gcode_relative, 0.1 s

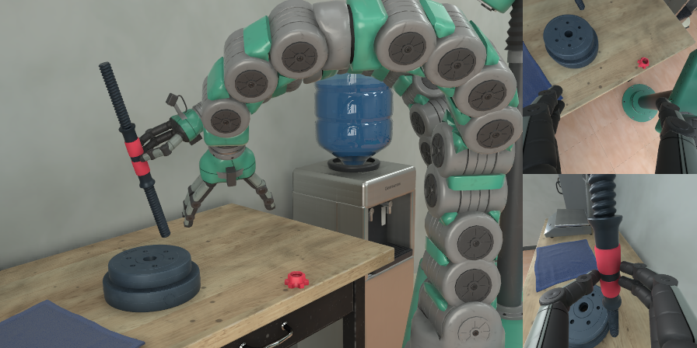R 727 110 303, 68 58 -45, 70 -70 15, 24, tips 0 -21 145, 12 20 146, -12 19 145. L 443 311 251, 22 -47 -85, -86 -50 6, 126, tips 0 75 145, 12 -74 147, -12 -74 147. Camera 53 1230 553, 32 -92 -23, -95 -32 -4

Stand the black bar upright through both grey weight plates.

T1 G91 G1 X-8.6 Y11.5 Z10.3 A3.6 B-0.8 C-0.4 S8.6
